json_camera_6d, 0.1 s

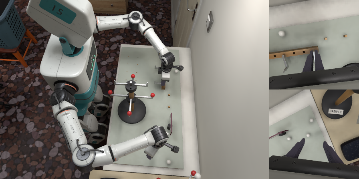R 100 314 1060, 0 49 87, -61 69 -39, 76. L 189 -43 1375, 0 50 87, -8 87 -50, 7. Base. Camera 1235, 0 -50 -87
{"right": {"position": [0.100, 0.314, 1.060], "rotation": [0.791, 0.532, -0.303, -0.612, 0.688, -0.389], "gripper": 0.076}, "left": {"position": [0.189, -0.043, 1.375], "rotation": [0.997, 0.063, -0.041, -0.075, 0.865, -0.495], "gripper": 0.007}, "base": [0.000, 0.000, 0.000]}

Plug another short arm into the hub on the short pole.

{"right": {"position": [0.100, 0.314, 1.060], "rotation": [0.791, 0.532, -0.303, -0.612, 0.688, -0.389], "gripper": 0.076}, "left": {"position": [0.189, -0.055, 1.354], "rotation": [0.997, 0.064, -0.040, -0.075, 0.866, -0.495], "gripper": 0.000}, "base": [0.000, 0.000, 0.000]}
